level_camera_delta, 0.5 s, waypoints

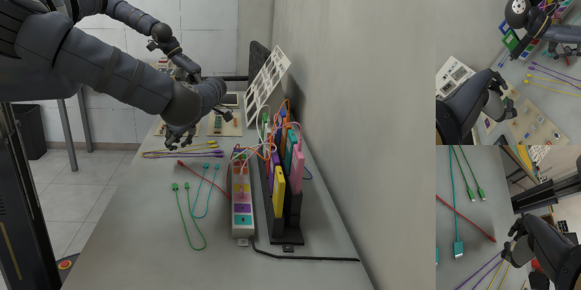R -122 470 942, -22 94 26, -78 0 -63, 5, tips 18 32 106, 18 62 108, 7 43 74, -10 40 66, -22 39 60. L -101 352 1156, 0 100 0, -93 0 37, 14, tips 18 -26 106, 17 -68 108, 6 -43 74, -10 -40 65, -21 -39 60. Base. Camera 1265, 0 44 90, 100 -1 0

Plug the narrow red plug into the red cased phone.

R498559501500495500499t500500500i500500500m500500499r500499500l501500499 L500500500500500500499t500500500i500499501m500500500r500500500l500499500 B500500500
